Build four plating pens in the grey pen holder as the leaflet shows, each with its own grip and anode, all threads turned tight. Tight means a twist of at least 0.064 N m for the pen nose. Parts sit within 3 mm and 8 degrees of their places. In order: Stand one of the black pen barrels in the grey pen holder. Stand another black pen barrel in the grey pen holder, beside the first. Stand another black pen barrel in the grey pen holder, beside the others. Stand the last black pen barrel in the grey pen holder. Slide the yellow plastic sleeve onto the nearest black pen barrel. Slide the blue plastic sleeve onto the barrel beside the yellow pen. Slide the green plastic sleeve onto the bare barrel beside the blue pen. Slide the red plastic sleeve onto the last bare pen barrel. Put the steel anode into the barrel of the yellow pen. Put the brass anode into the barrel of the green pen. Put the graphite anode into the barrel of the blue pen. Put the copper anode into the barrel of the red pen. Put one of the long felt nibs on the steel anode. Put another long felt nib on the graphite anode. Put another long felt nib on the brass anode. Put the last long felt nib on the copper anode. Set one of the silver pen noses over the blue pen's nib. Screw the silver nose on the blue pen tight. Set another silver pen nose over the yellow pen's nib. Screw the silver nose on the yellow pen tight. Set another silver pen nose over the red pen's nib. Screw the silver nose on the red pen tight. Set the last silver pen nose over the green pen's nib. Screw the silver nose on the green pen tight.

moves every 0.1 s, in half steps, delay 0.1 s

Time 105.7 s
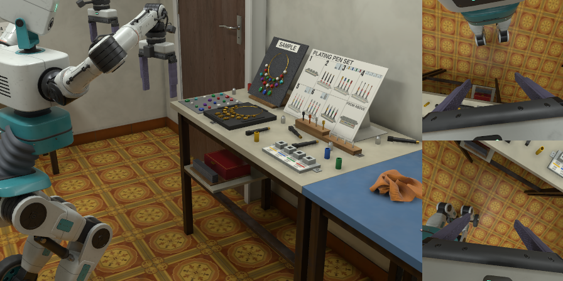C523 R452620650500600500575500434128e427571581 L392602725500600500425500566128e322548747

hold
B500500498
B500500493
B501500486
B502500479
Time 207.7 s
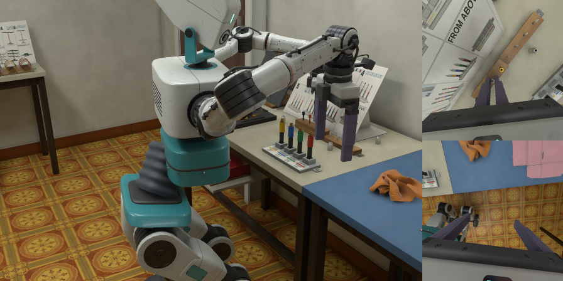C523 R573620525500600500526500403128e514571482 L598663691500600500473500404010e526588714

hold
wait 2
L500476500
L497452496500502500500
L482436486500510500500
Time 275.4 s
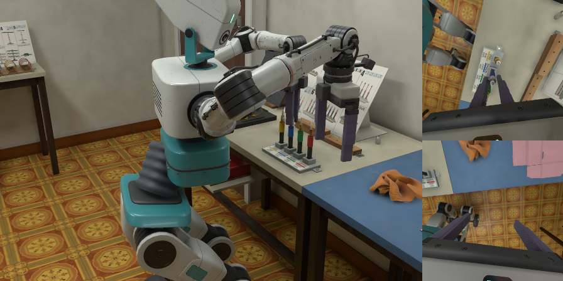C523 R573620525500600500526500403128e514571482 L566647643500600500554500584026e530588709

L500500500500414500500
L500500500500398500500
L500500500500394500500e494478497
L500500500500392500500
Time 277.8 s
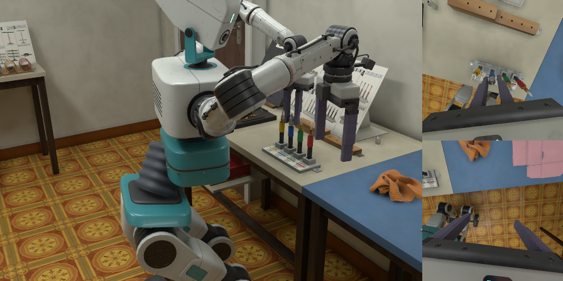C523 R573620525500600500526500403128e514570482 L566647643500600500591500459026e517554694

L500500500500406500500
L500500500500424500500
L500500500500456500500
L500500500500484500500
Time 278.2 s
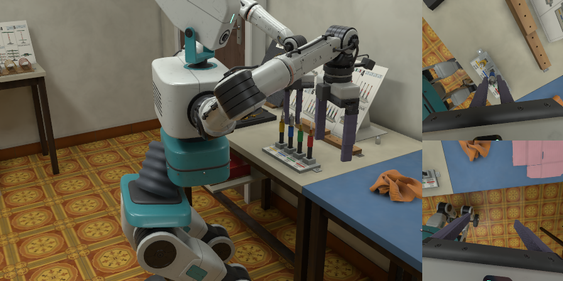C523 R573620525500600500526500403128e514570482 L566647643500600500599500512026e515550690

hold
L500500500500502500474
hold
hold
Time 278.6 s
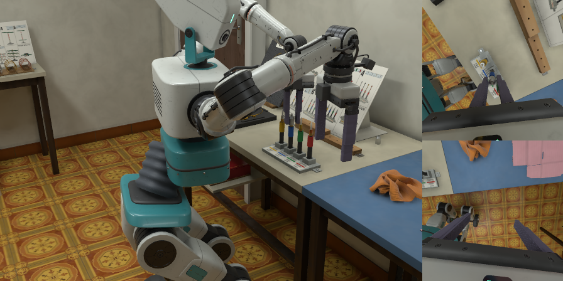C523 R573620525500600500526500403128e514570482 L566647643500600500599500515026e514550689

hold
hold
hold
L500500500500530500500
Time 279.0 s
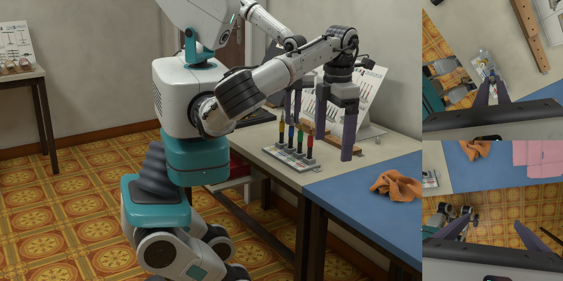C523 R573620525500600500526500403128e514570482 L566647643500600500599500514018e514550689

L500500500500562500500
L500500500500584500500
L500500500500596500500e512524525
L500500500500602500500
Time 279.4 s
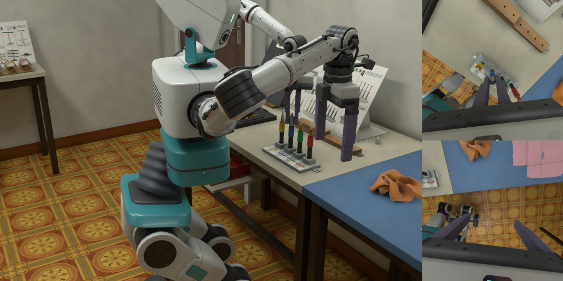C523 R573620525500600500526500403128e514571482 L566647643500600500590500457018e517554694

L502500500500604498500
L502500502500604498500
L502500500500602500500
L500500500500602500500
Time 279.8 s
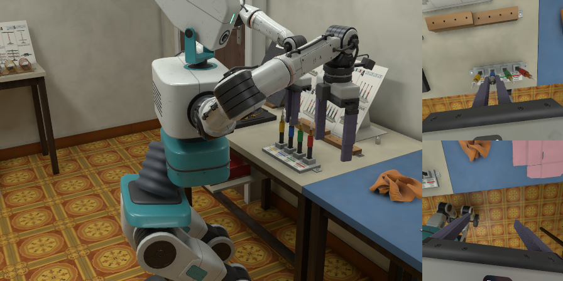C523 R573620525500600500526500403128e514571482 L566647643500600500542500409018e520560699

L500500500500604500500e510524517
L500502500500604500500
L500502500500602500500
L500500500500602500500
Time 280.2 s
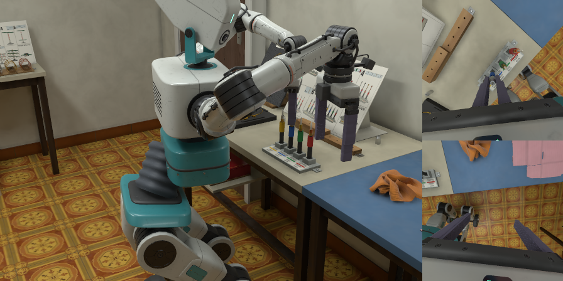C523 R573620525500600500526500403128e514571482 L566647643500600500466500406018e523566703

L500500500498604500500e508524513
L500500500500604500500
L500500500500602500500
L502500500500602500500
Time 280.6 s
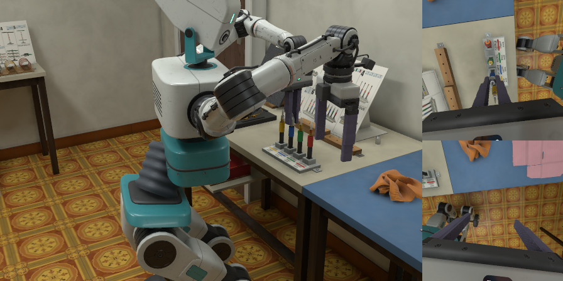C523 R573620525500600500526500403128e514571482 L566647643500600500406500466018e525573706

L502500500500604500500e507520507
L500500500500604500500
L500500500500602498500
L502502500500602498500
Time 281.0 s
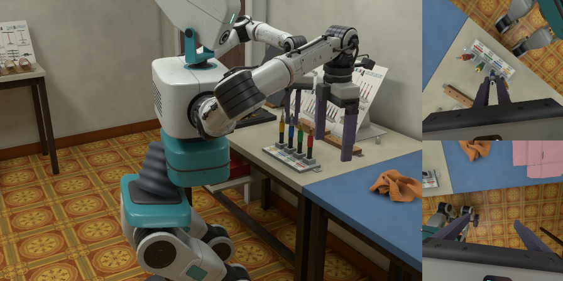C523 R573620525500600500526500403128e514571482 L566647643499600500406499533018e527577707

L502502500500604500500e506518503
L502500500500604500500
L500500500500604498500
L500500500500602498500
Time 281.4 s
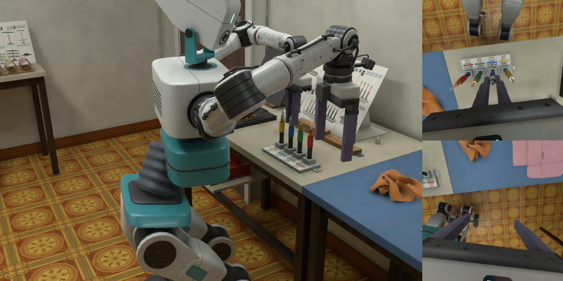C523 R573620525500600500526500403128e514571482 L566648643499600500457500590018e528581708

L500500500500600500500e504512501
L502500500500590500500
L500500500500574500510
L500500500500544498508
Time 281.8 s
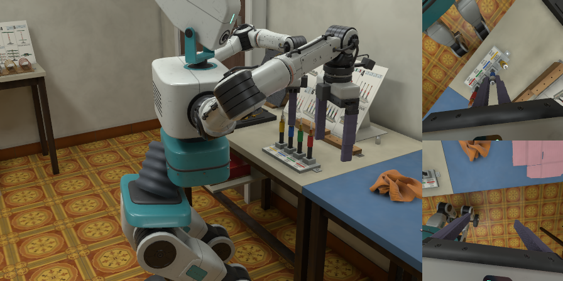C523 R573620525500600500526500403128e514571482 L566648643499600500526500597018e529585709

hold
hold
L500500500500494500500
L500500500500468500500
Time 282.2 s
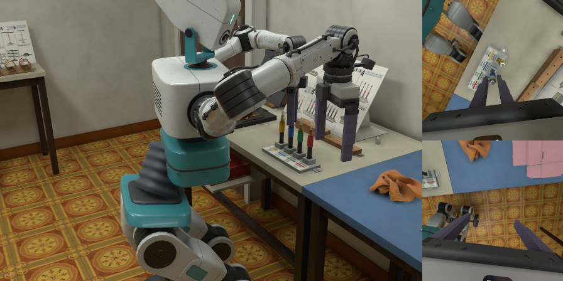C523 R573620525500600500526500403128e514571482 L566648643500600500537500593026e530586709

L500500500500438500500
L500500500500412500500e495482497
L500500500500398500500
L500500500500394500500
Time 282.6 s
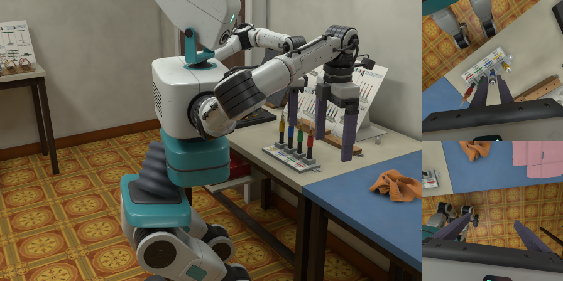C523 R573620525500600500526500403128e514571482 L566648643500600500487500599026e529584709

L500500500500392500500e493478495
L500500500498392500500
L500500498498392500500
L500500500500392500500e491476495
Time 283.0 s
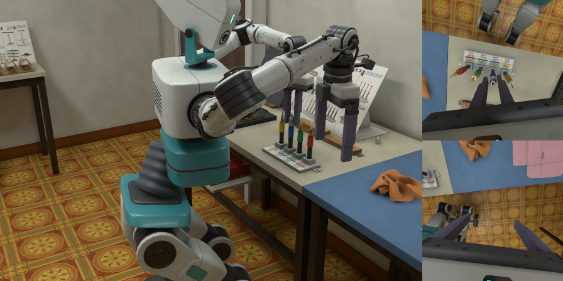C523 R573620525500600500526500403128e514571482 L566648643500600500419500558026e528580708

L500500500500392500500
L500500500500392500500
L500500500500392500500e489474493
L500500500500392500500
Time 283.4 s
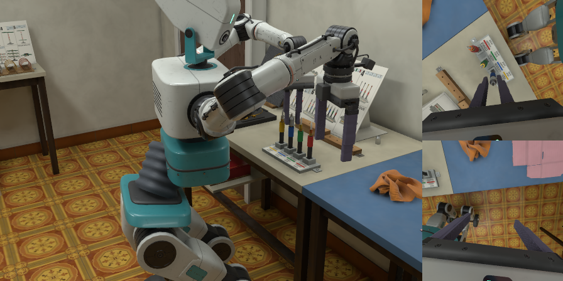C523 R573620525500600500526500403128e514571482 L566648643500600500402500480026e526575707

L500498500500392500500
L500500500500394500500e489472491
L500500500500394498500
L498500498500392498500
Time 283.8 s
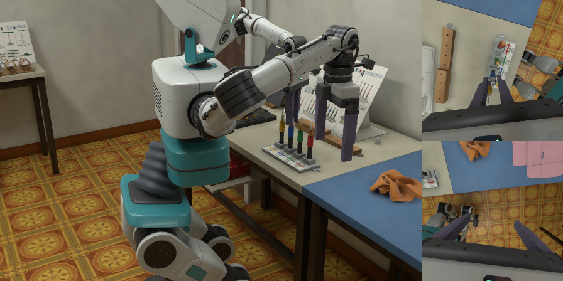C523 R573620525500600500526500403128e514571482 L566648643500600500447500415026e524569704

L500500500500392500500e486470484
L500500500500392500500
L500498500500392500500
L500500500500392500500
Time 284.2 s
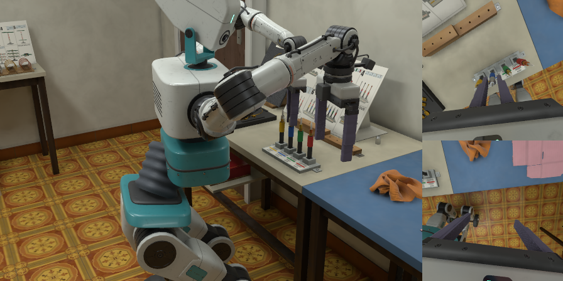C523 R573620525500600500526500403128e514571482 L566648643500600500526500403026e521563701

L500500500500392500500
L500500500500394500500e484464472
L500500500500394500500
L500500500500392500500
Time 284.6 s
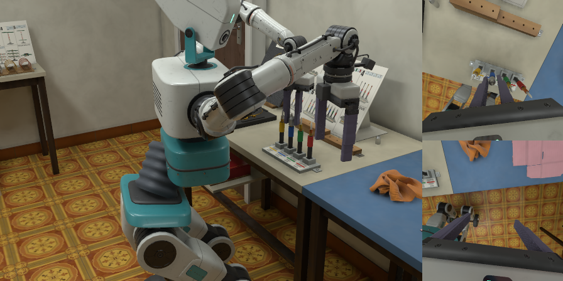C523 R573620525500600500526500403128e514570482 L566648643500600500588500453026e518556696

L500500500500394500500
L500498500500406500500
L500500500500424500500
L500500500500456500500
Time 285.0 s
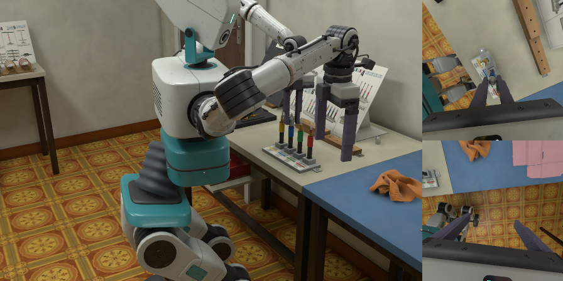C523 R573620525500600500526500403128e514570482 L566648643500600500597500525026e515550689

hold
L500500500500498500500
L500500500500500500474
hold
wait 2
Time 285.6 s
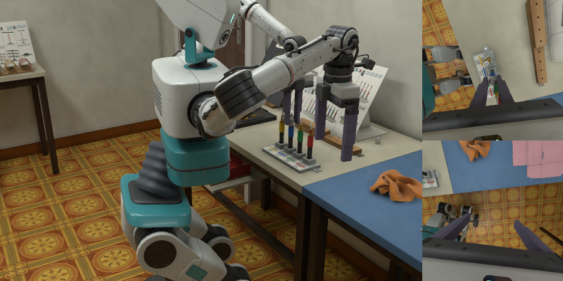C523 R573620525500600500526500403128e514570482 L566648643500600500593500537026e514548687

hold
hold
hold
hold
L500500500500532500500
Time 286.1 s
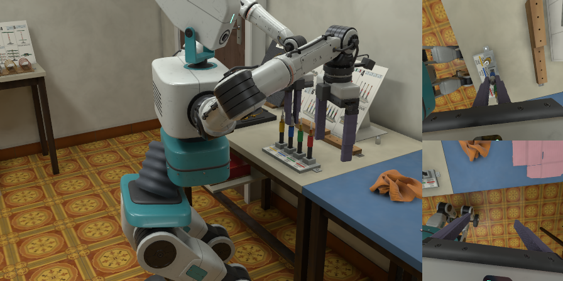C523 R573620525500600500526500403128e514570482 L566648643500600500593500537018e514548687

L500500500500566500500
L500500500500588500500
L500500500500600500500
L500500500500606500500
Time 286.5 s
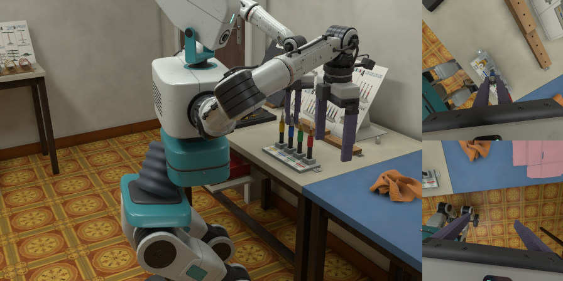C523 R573620525500600500526500403128e514571482 L566648643500600500600500496018e516552692

L500500500500606500500
L502500502500606498500e511526523
L502500502500608498500
L502500500500608498500
